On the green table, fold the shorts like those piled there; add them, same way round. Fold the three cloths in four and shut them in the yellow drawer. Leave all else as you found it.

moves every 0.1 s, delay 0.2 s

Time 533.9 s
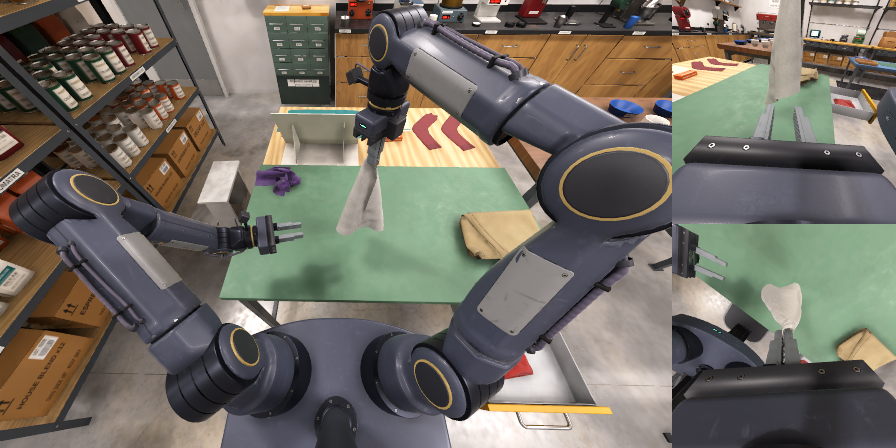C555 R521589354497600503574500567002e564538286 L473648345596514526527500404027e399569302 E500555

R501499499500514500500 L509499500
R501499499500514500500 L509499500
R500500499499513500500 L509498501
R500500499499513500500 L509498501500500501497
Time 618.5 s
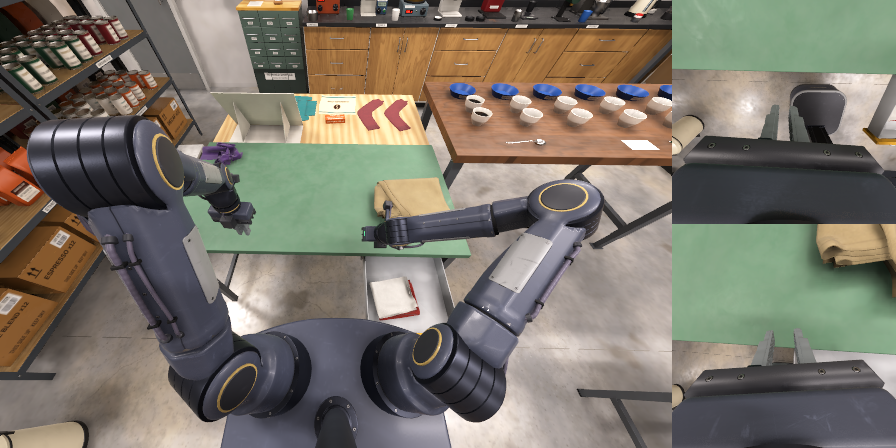C555 R524677360473583549596523513028e597579313 L425655346500600500600500492014e444541293 E500555

R452485492497488513500e459471505
R458487484493487510500e458471501
R467491477489487505500e460473497
R477493473487488500500e461474493
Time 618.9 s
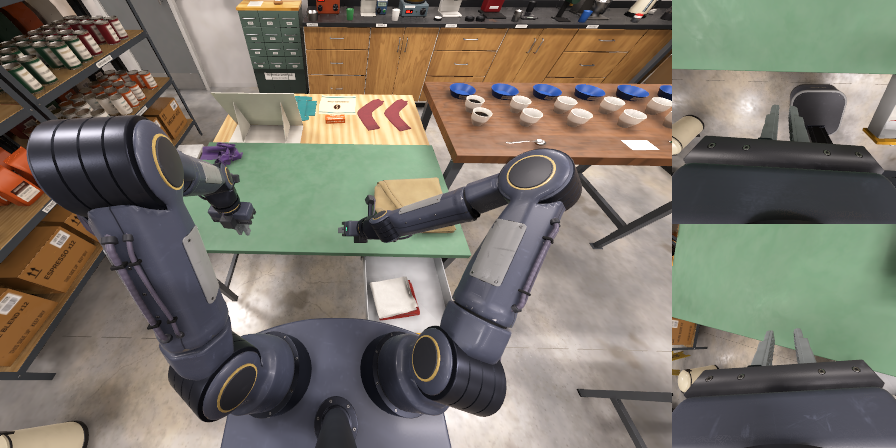C555 R502670358449577540586542529028e579566315 L425655346500600500600500492014e444541293 E500555

R488494472486490495500e463475489
R499494474486493491500e466476486
R509495476486495487500e468478484
R515494480488498485500e472481483
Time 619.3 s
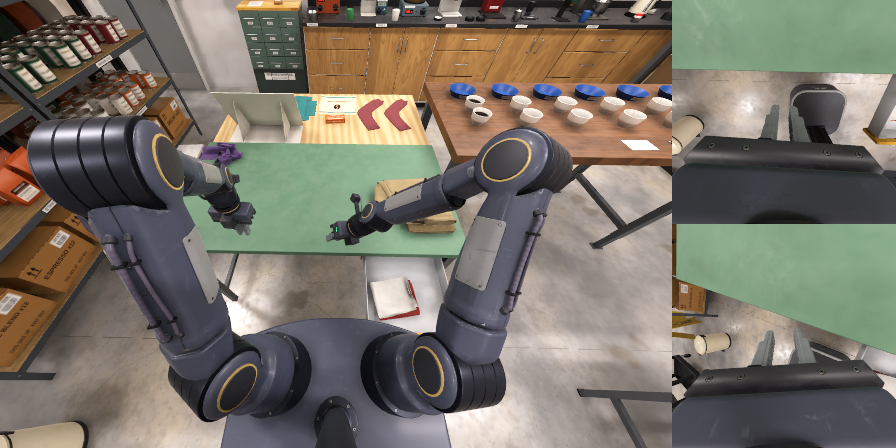C555 R496668348449584518583544533028e566557312 L425655346500600500600500492014e444541293 E500555

R521492484490500483500e475483482
R524490489493502482500e479485482
R525488493495504482500e482487483
R524487496497505484500e486490485
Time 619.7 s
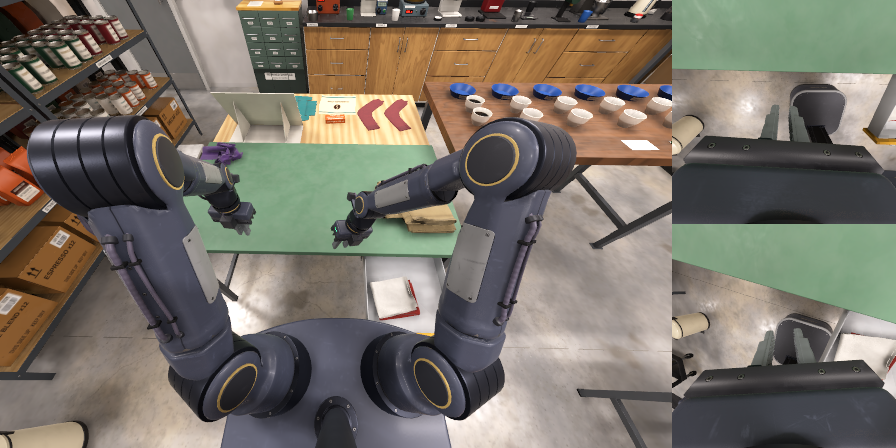C555 R505664340473596501593526528028e552546302 L426655346500600500600500492014e444541293 E500555

R522487498499505486500e489492487
R519488499500505488500e491494490
R514490500500504491500
R509494500500502494500
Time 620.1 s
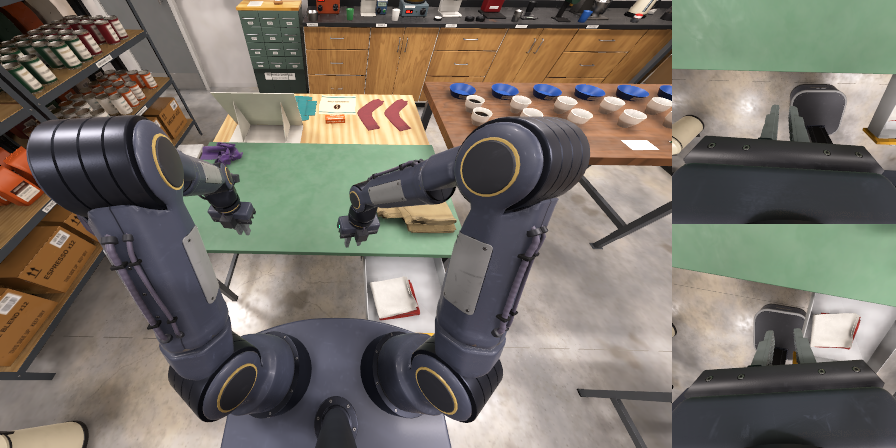C555 R513659339492600500597508521028e548543297 L426655346500600500600500492014e444541293 E500555

R505497499500501497500
hold
hold
hold
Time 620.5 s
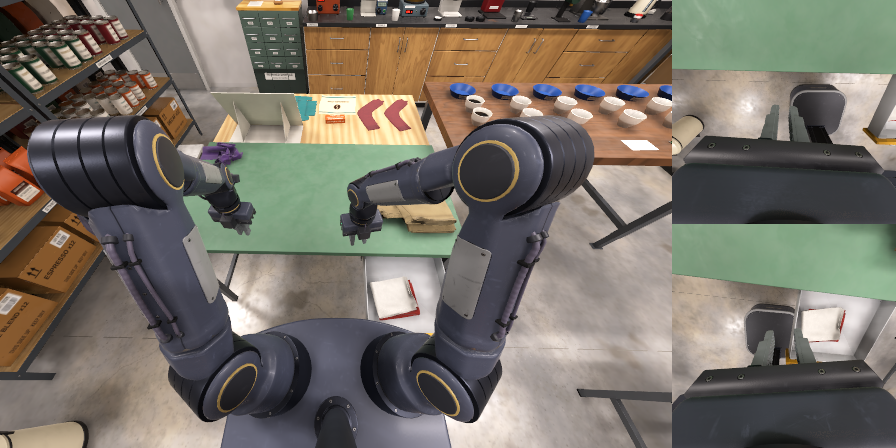C555 R517657340500600500598500518028e546541294 L426655346500600500600500492014e444541293 E500555

B502502500
B508506500
B514512500
B521517500
B527522500
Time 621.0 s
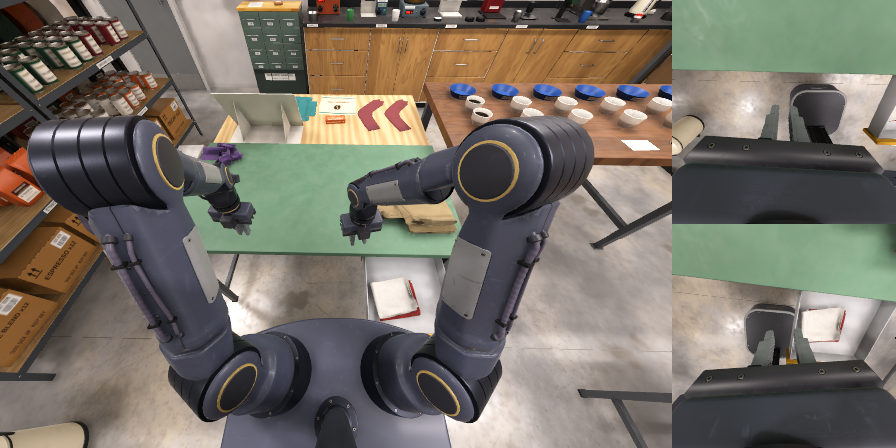C555 R516657340500600500598500518028e545541296 L425654347499600500600501492014e442541295 E500555

B532526500
B536530500
B541534500
B545537500
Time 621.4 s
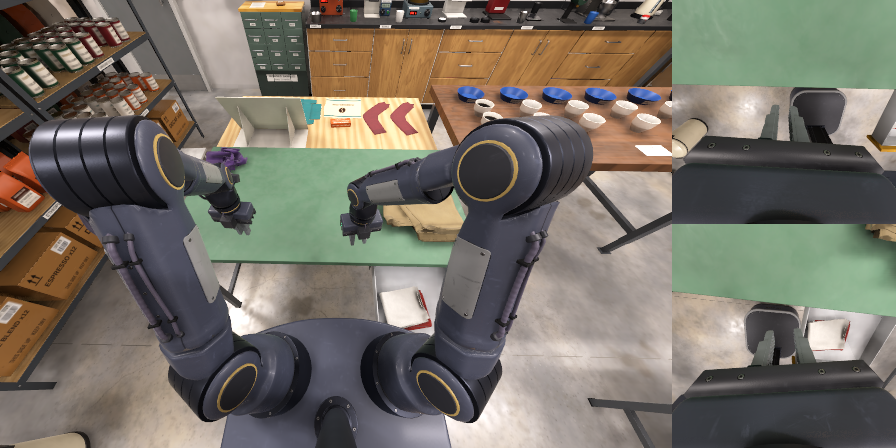C555 R516657340500600500598500518028e544541297 L425655347500600500600500492014e442541296 E500555

B549540499
B551542499
B553544500
B553544500
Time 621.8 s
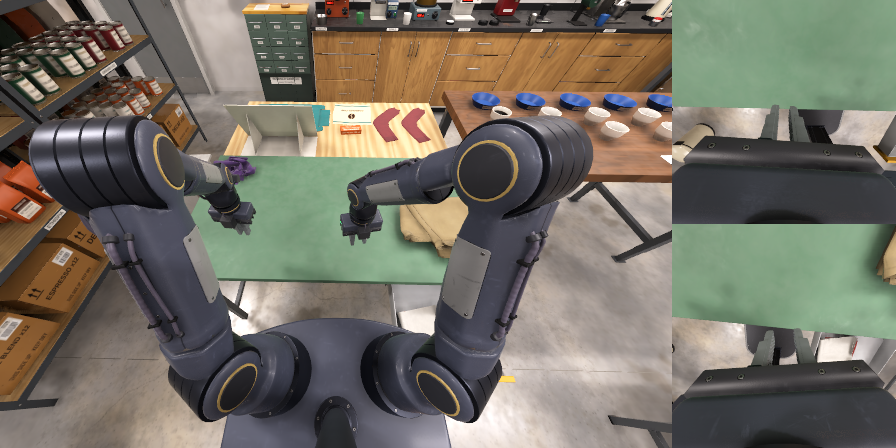C555 R517657340500600500598500518028e546541295 L425655347500600500600500492014e444541294 E500555

B554544500
B554544500
B552543500
B551542500
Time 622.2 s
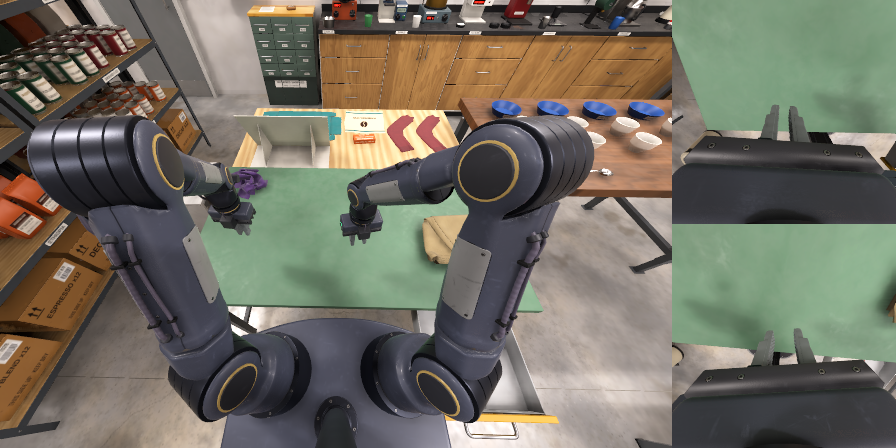C555 R517657339500600500598500518028e544541297 L426655346500600500600500492014e442541296 E500555

B548540500
B544537500
B540533500
B535528500
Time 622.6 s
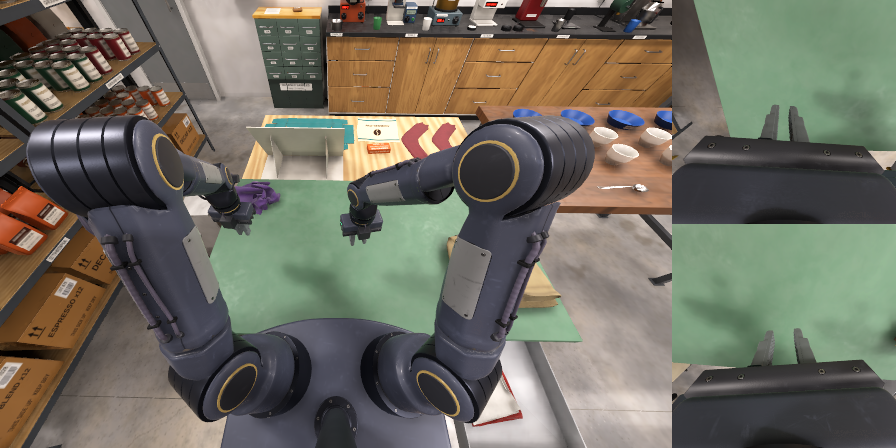C555 R517657339500600500598500518028e544541296 L426655346500600500600500492014e442541295 E500555

B531525500
B524520500
B518515500
B512510500
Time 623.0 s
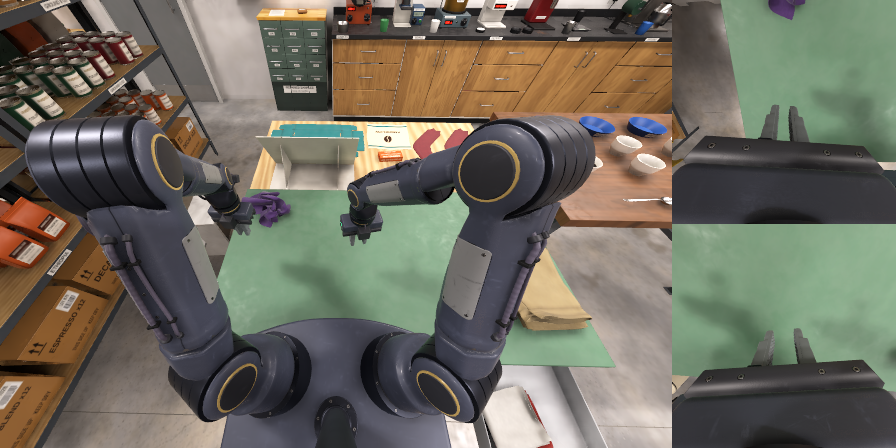C555 R517657339500600500598500518028e547541293 L426655346500600500600500492014e444541292 E500555

B506505500
hold
hold
hold
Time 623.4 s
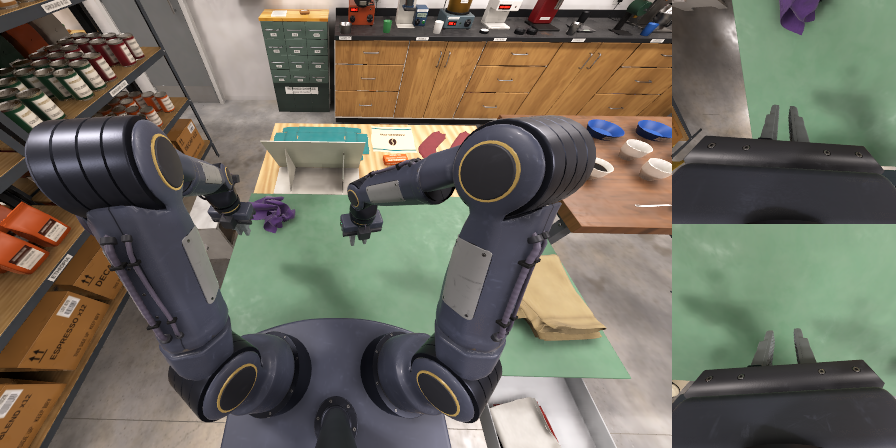C555 R517657339500600500598500518028e547541294 L426655346500600500600500492014e444541292 E500555

hold
hold
B506502507
B518506521
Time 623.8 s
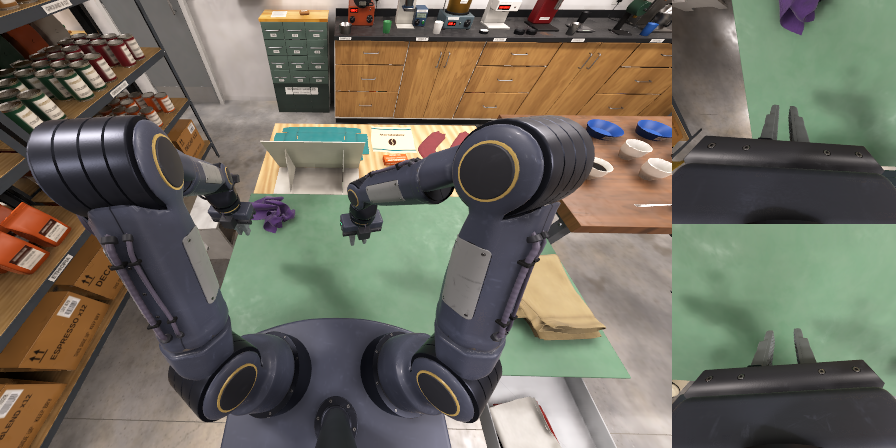C555 R517657339500600500598500518028e546541294 L426655346500600500600500492014e444541293 E500555

B529511534
B531512536
B523508527
hold
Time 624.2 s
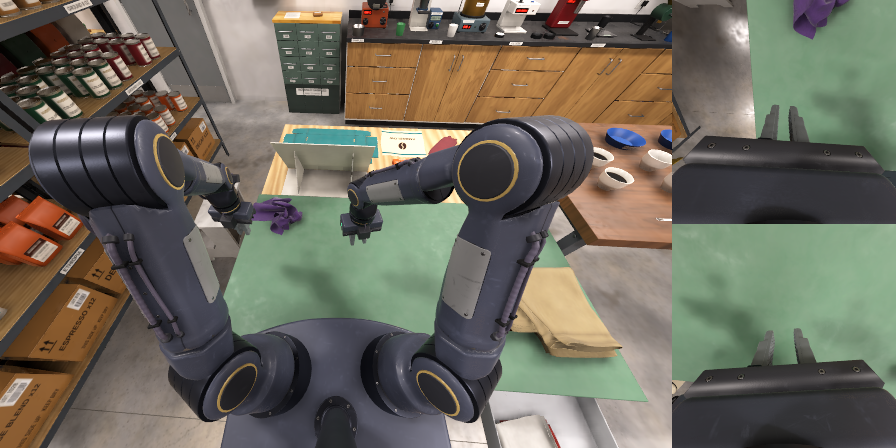C555 R516657340499600500598501518028e544541297 L425655347499600500600501492014e442541295 E500555

hold
hold
hold
hold
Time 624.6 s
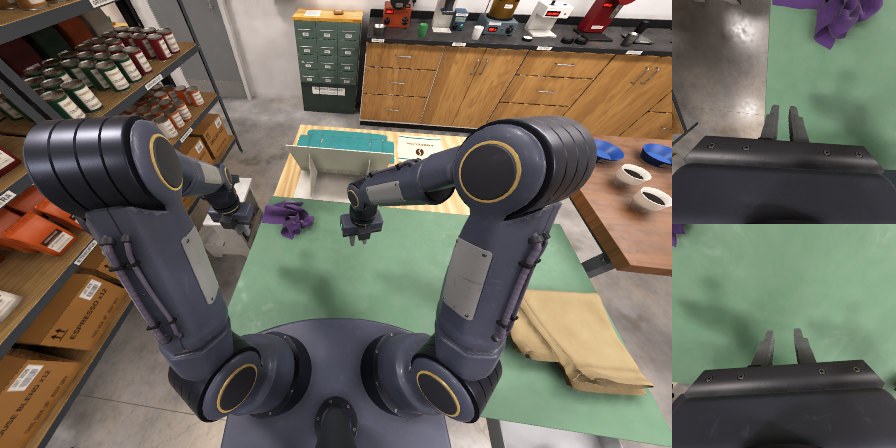C555 R517657339500600500598500518028e547541293 L426654346500600500600500492014e444541292 E500555

hold
hold
hold
hold
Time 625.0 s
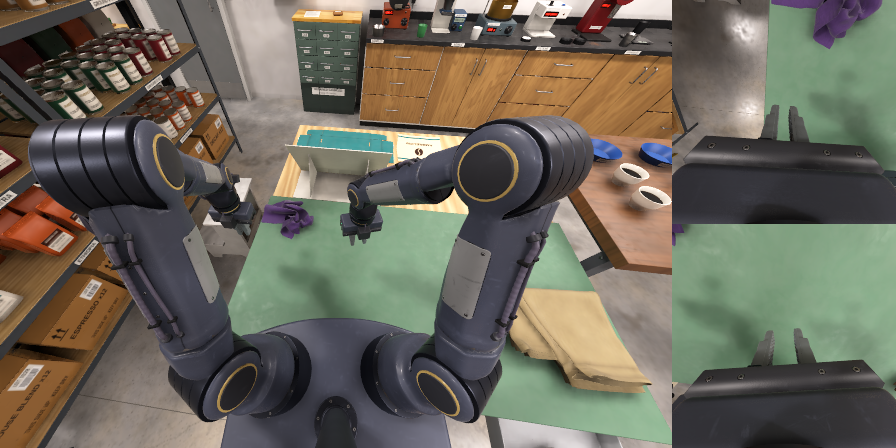C555 R517657339500600500598500518028e546541294 L426655346500600500600500492014e444541293 E500555

hold
R493501503500494500500 L497500503500507500500
R486503506500487500497 L493500507500514500503
R483505508500485500500 L491501509500517500500
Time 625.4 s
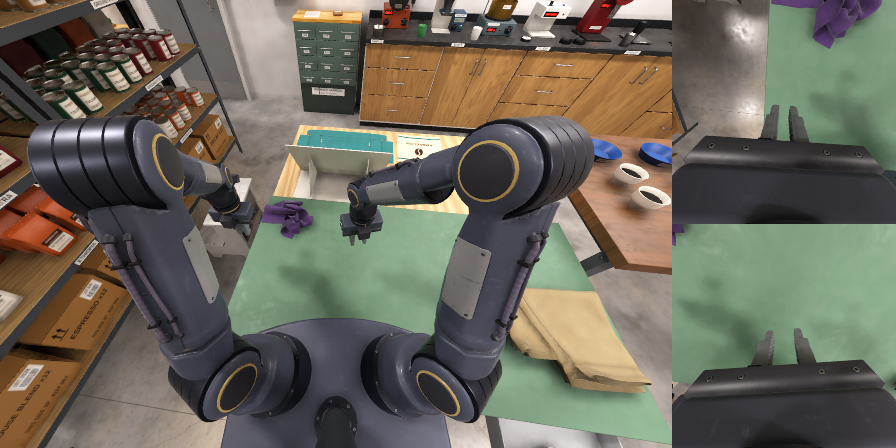C555 R516657340500600500598500519028e546541294 L425655347500600500600500490014e444541293 E500555

R484504508500485500500 L491500510500517500504
R484504507500484500500 L492500509500517500500
R484504507501484500497 L492500509500517500505
R483504508501485501500 L491500509500517500500
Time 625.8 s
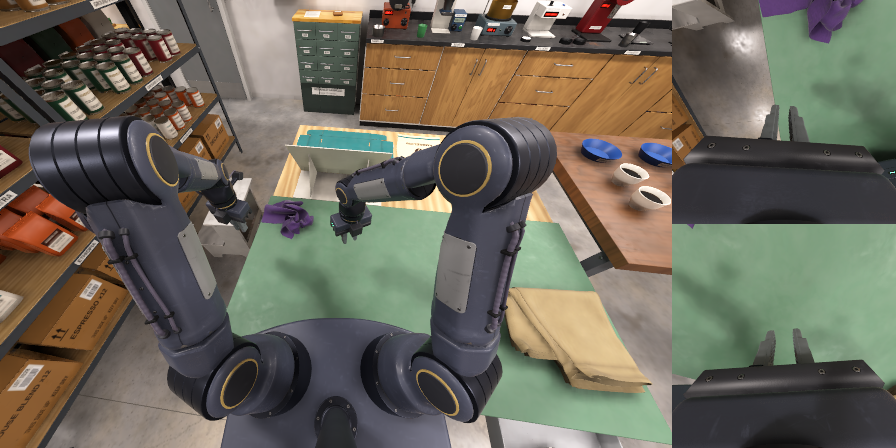C555 R508659344500600499590500543025e542545300 L421655351500600500593500463018e439543296 E500555

R484504508500485501500 L491500509500517500500
R484504507500485500500 L492500509501516500500
R484504507500485500497 L493500509501516500503
R484504507500486500500 L492500508500516500500
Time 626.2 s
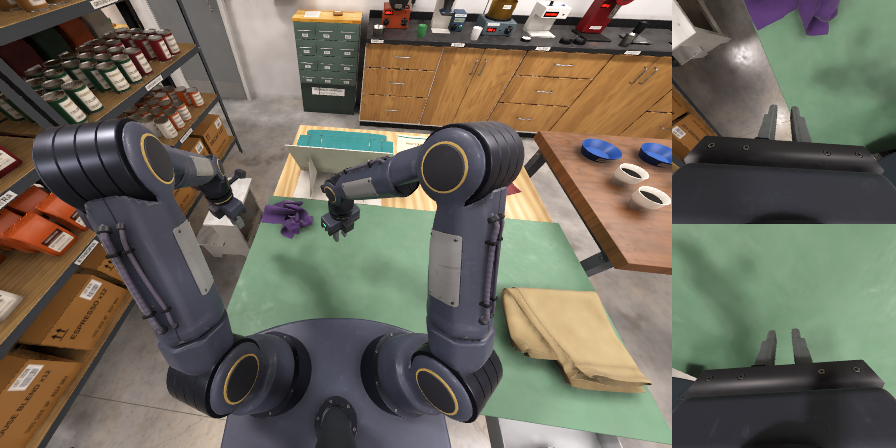C555 R502661347500600500579501561022e540548304 L417656355500600500582500442019e436545298 E500555

R484504508501485500500 L492500509500517500500
R485504508501485500500 L492501509500517500500
R484504508500485500497 L492501509500517500500
R484504508500485500500 L492500509500517500500
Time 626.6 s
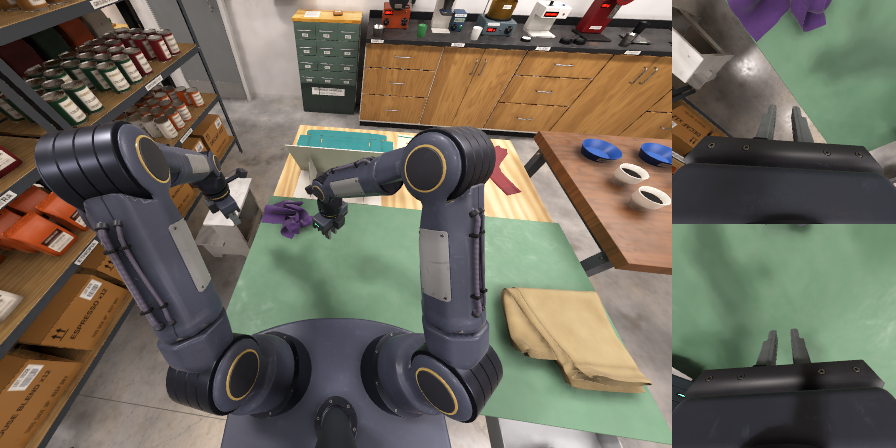C555 R494663351500600500563500578019e537553308 L414656360500600500565500424022e432548301 E500555

R485504507500485501500 L492500509500516500503
R484504507500485501500 L492500509501516500500
R484504507500485500497 L492500509501517500504
R485504507501486500500 L493500508500516500500
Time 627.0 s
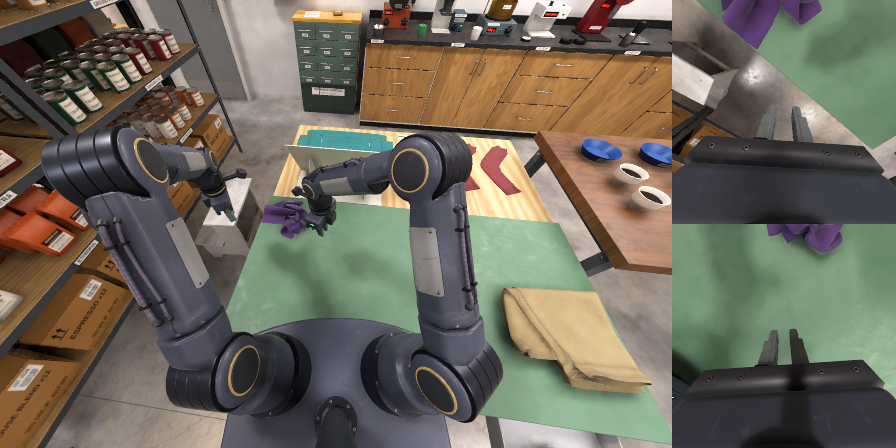C555 R487665354500600500543501590016e534558313 L410657364500600500543500410022e428551303 E500555

R484506508501486500500 L493500509500517500500e496509508
R484508507500487500500 L495501509500517500500
R484509507500487500500 L496502509500516500500
R485509507500488500500 L497502509501516500500
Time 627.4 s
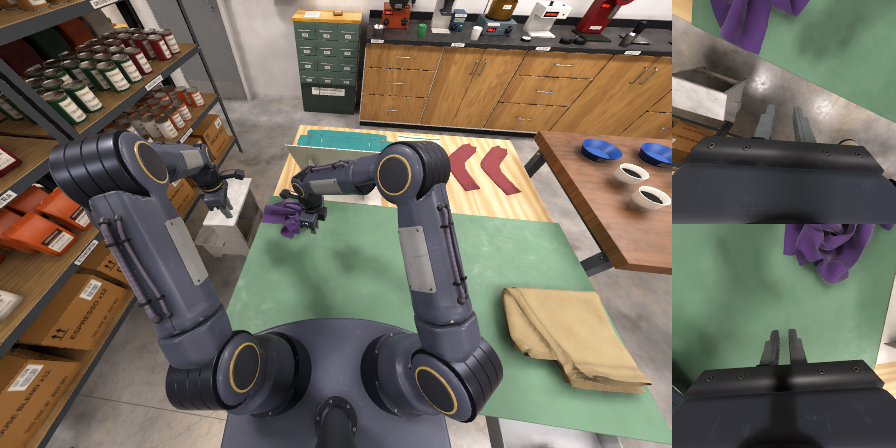C555 R478668358500600500520500598013e528565317 L406657369500600499515499401026e425555306 E500555

R484509506500488501500 L497502508501517500500
R484509506500488501500 L497502508500517500500
R485509507501488500500 L497502508500516500500
R484510507501488500500 L497502509500516500500
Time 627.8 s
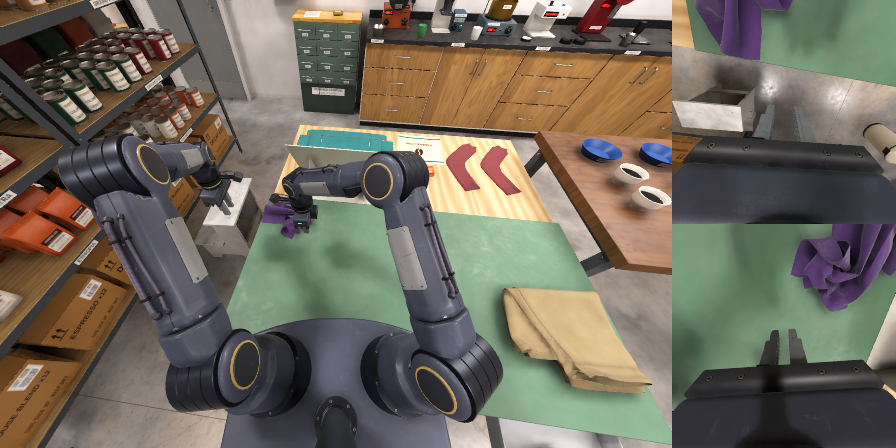C555 R472672361500600499504501600013e525571320 L404658373501600500493500400026e423557308 E500555

R484510507500488500500 L496502508500516501500
R484510507500488500500 L497502509501517501500
R484509507500488501500 L497502509501517500500
R484509506500488501500 L496502508500517500500
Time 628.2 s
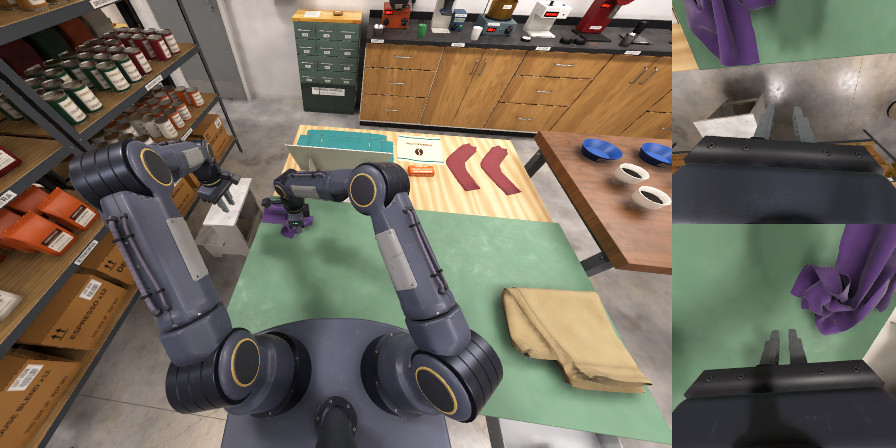C555 R465677365500600500485501599013e520579322 L403660377500600499468499405026e421561311 E500555

R484509506501488500500 L497502508500516500500
R484509506501488500500 L497502509500516500500
R486509506500489500500 L497501508500516500500
R490512505500493500500 L498502505500515500500
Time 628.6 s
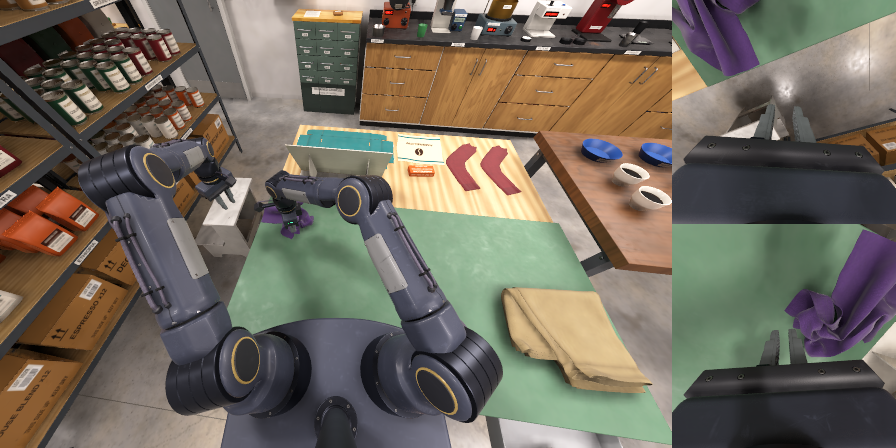C555 R456682368500600500465500594013e512590324 L400661382500600500442500418026e418567314 E500555

R495514502 L500502503501513500500
R498515500 L502502502501512500500
R499514499 L502501502500511500500
R500509499 L501500501
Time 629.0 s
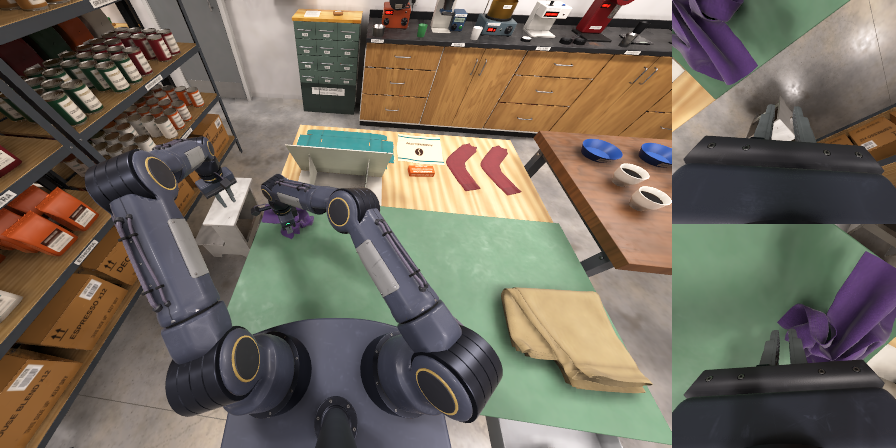C555 R453687370500600499459501591013e509597324 L400662384500600500428500431026e417569315 E500555

L500500499500502500500
hold
hold
hold
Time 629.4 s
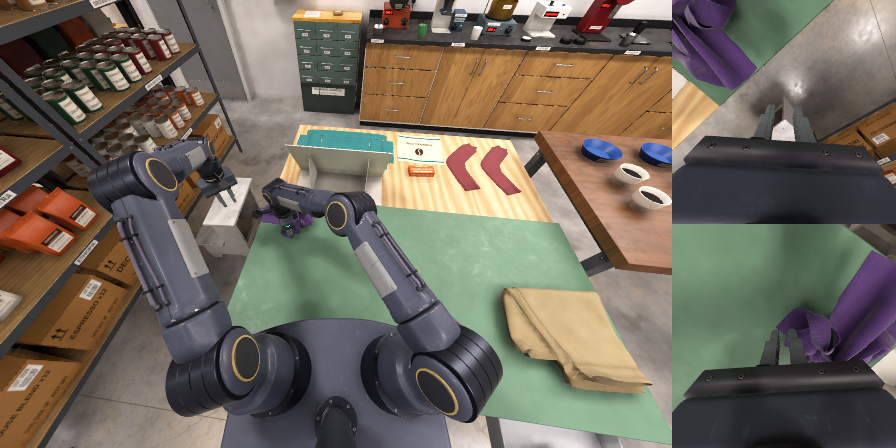C555 R453691370500600500459500591013e508600324 L400663384501600500423500437026e416570315 E500555

hold
R502498499 L502498499
L503497499
R502499499
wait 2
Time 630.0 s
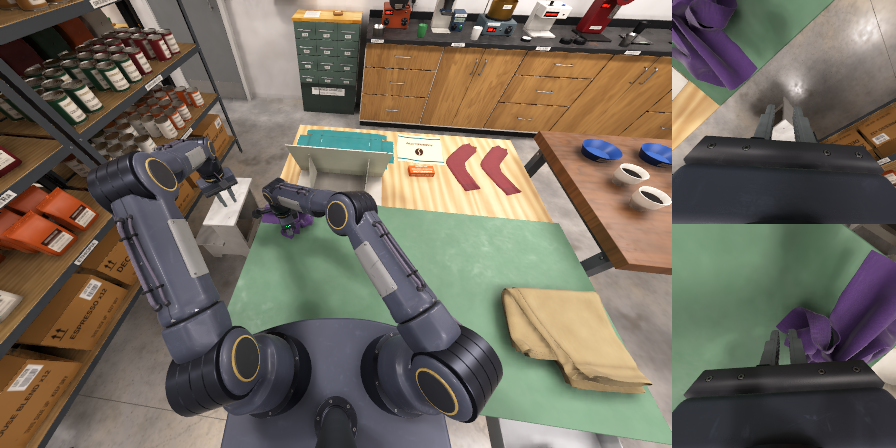C555 R453690370500600500459500591013e508600324 L400663384501600500423500437026e416570315 E500555

R502503497
R503508495500499501500
R503511494
R503511495
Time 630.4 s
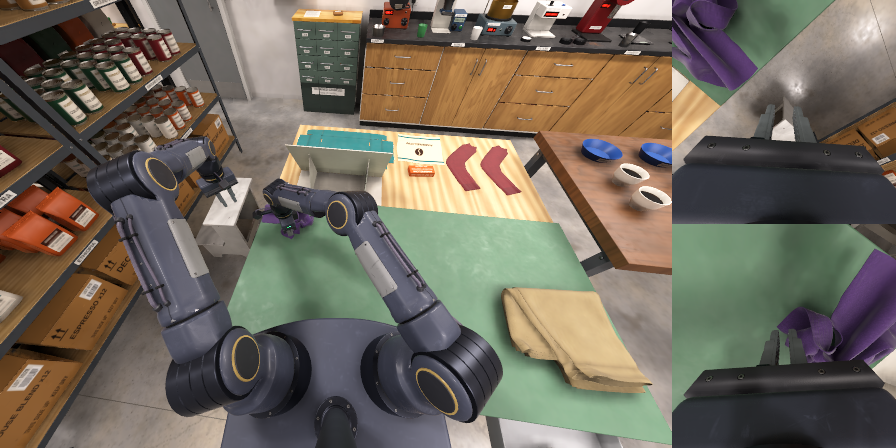C555 R453692369500600500459500591013e508600324 L400663384501600500423500437026e416570315 E500555

R502510497
R501507499501500500504
R500504501
R499501503500500500507
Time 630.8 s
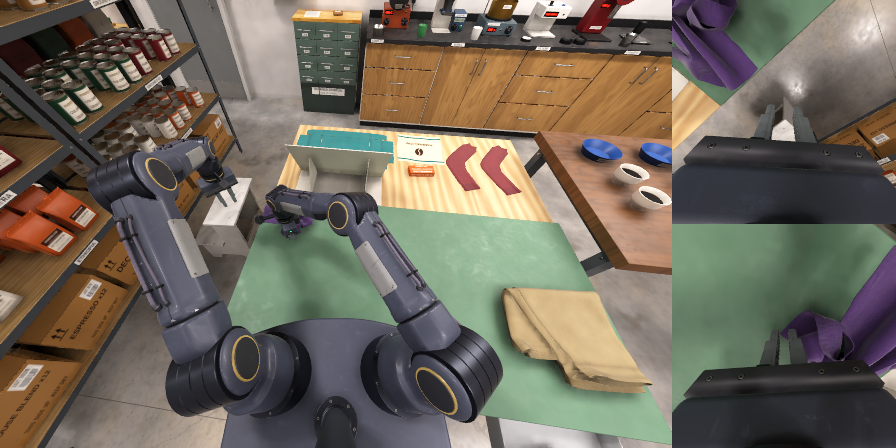C555 R454697368500600500459500591013e509602325 L400663384501600500423500437026e416570315 E500555

R499499504
R499499504500500500503
R499499503
R499499503500500500503
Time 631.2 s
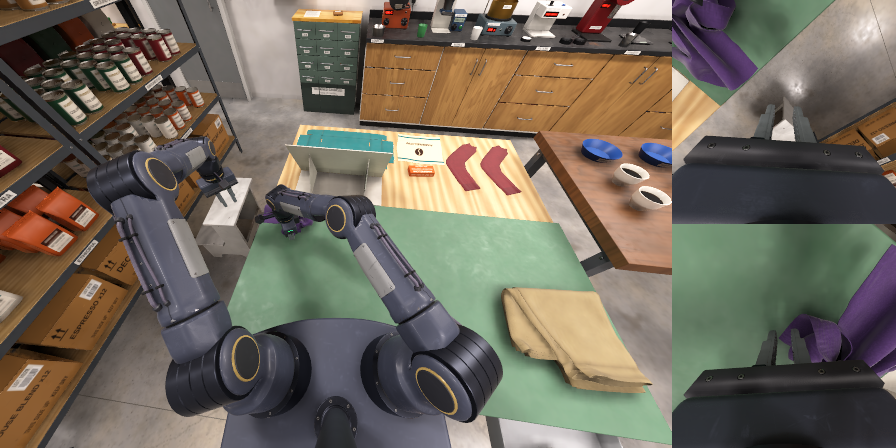C555 R453697370500600500459500591023e508604325 L400663384501600500423500437026e416570315 E500555

R499499503
R499500503
hold
hold
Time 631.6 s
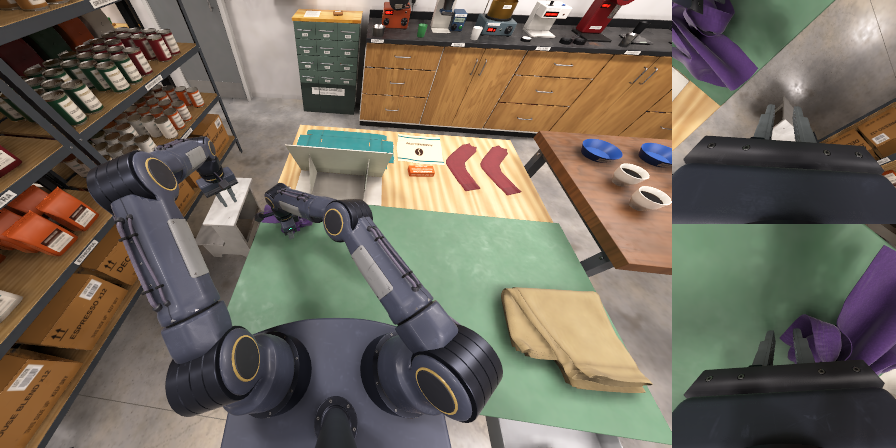C555 R452697372500600500459500591026e507607324 L400663384501600500423500437026e416570315 E500555

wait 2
R501500499
R501501499
R501502499
R501502499
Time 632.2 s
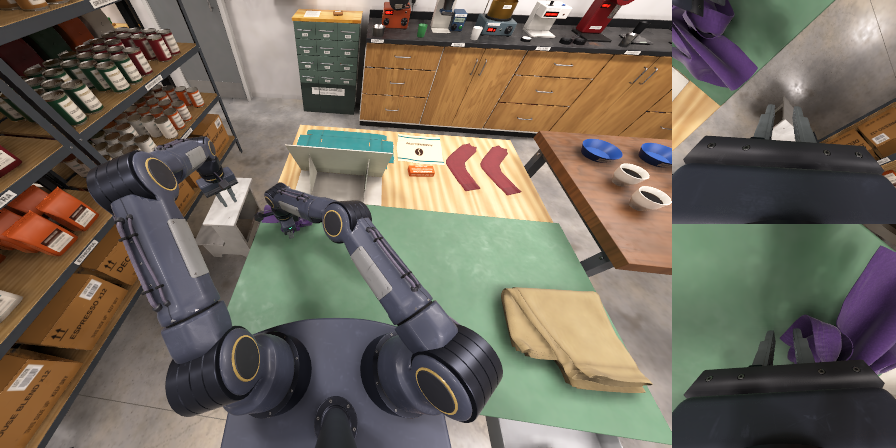C555 R452698372500600500459500591026e506608324 L400663384501600500423500437026e416570315 E500555

R501502499
R501499499
hold
hold
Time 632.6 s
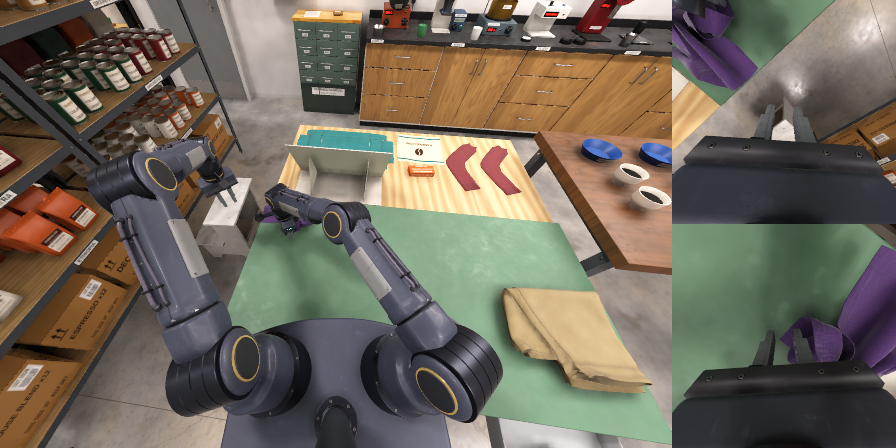C555 R452698373500600500459500591026e506609324 L400663384501600500423500437026e416570315 E500555

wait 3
R501499499501497501500
R502499499502494501500
R502499499502493501500
R502499500502494501500
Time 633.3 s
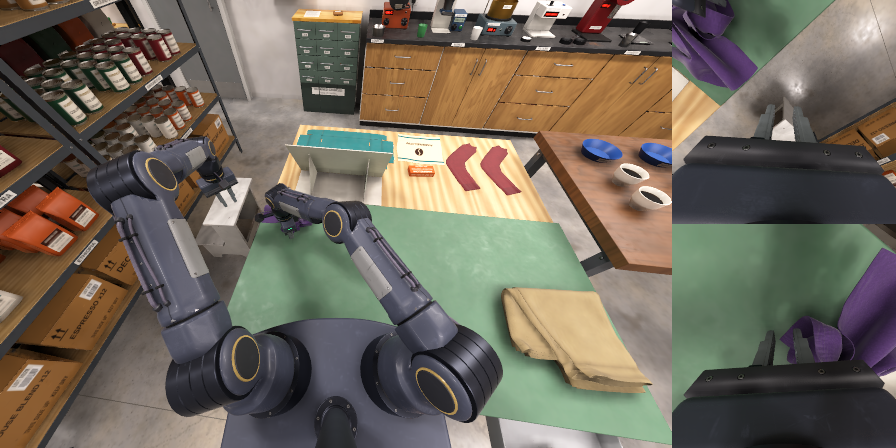C555 R452698372499600501456499590026e506608324 L400663384501600500423500437026e416570315 E500555

R502499500501494501500
R502499499501494500500
R501499499501496500500
hold
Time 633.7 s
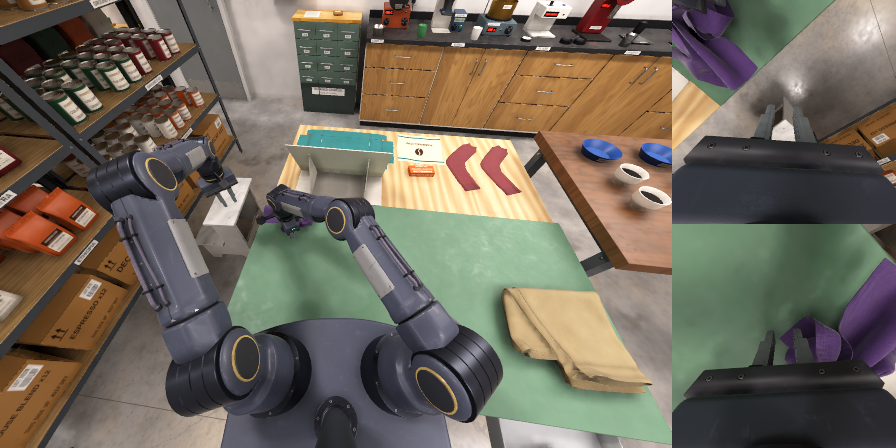C555 R452698373498600503447497585026e508606325 L400663384501600500423500437026e416570315 E500555

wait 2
R501500498
R501502498
R501504499
R501505499
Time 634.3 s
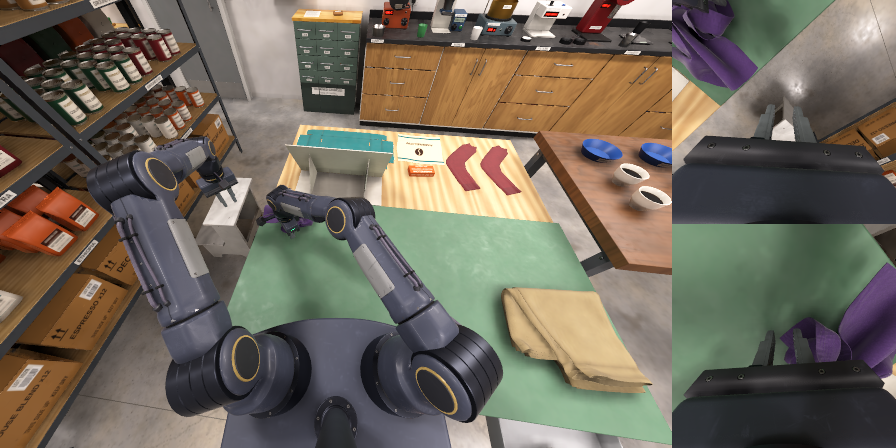C555 R452699373498600504445496584026e508606325 L400663384501600500423500437026e416570315 E500555

hold
R502504499
hold
hold
R501503499
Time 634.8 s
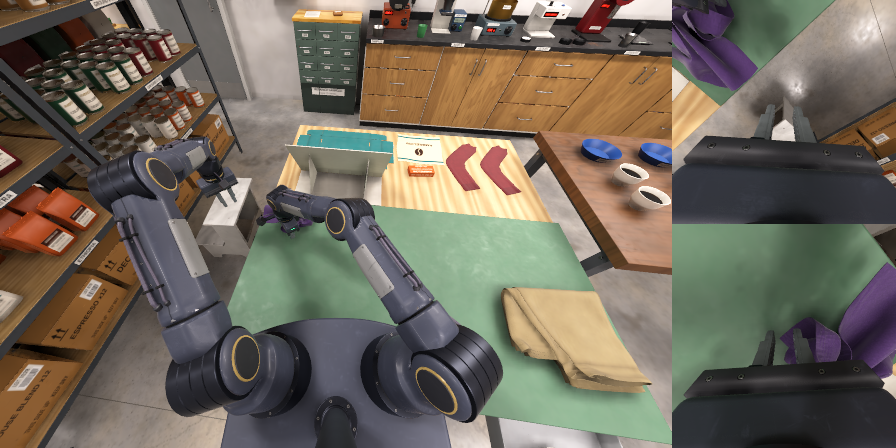C555 R452699373498600503445496584026e508606325 L400663384501600500423500437026e416570315 E500555

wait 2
R501503499500500500497
R501503500501500500500
R501503500501500501495
R501503500
R500503501501500500497
hold
